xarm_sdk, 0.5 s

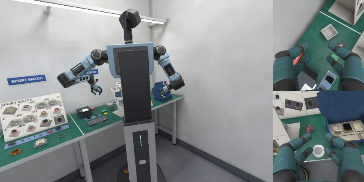R 416 -371 127, 72 39 -57, 39 -91 -12, 27, tips 19 -22 131, 19 22 131, -19 22 131, -19 -22 131. L 447 328 207, 51 -20 -84, -47 -88 -8, 39, tips 19 28 131, 19 -28 131, -19 -27 131, -19 27 131. Base. Camera -928 115 506, 96 -14 -23, -16 -98 -8
right.set_servo_cartesian([416.1, -371.4, 126.6, -168.0, -54.0, 13.6])
right.set_gripper_position(205)
right.move_thumb(18.6, -21.6, 130.8)
right.move_index(18.6, 21.6, 131.1)
right.move_middle(-18.6, 21.8, 131.0)
right.move_ring(-18.6, -21.8, 131.0)
left.set_servo_cartesian([447.2, 328.5, 207.2, -174.7, -32.8, -31.2])
left.set_gripper_position(298)
left.move_thumb(18.6, 27.8, 131.2)
left.move_index(18.6, -27.6, 130.8)
left.move_middle(-18.6, -27.1, 131.2)
left.move_ring(-18.6, 27.3, 131.1)
base.move(0.0, 0.0, 0.0)

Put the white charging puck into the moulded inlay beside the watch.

right.set_servo_cartesian([415.3, -371.0, 127.2, -168.2, -54.1, 13.8])
right.set_gripper_position(208)
right.move_thumb(18.6, -21.7, 130.8)
right.move_index(18.6, 21.4, 130.6)
right.move_middle(-18.6, 19.8, 130.6)
right.move_ring(-18.6, -18.9, 130.1)
left.set_servo_cartesian([446.4, 328.7, 207.4, -174.9, -32.9, -31.1])
left.set_gripper_position(300)
left.move_thumb(18.6, 27.2, 131.7)
left.move_index(18.6, -27.8, 130.8)
left.move_middle(-18.6, -27.1, 131.0)
left.move_ring(-18.6, 27.3, 131.7)
base.move(41.2, -38.0, -1.0)
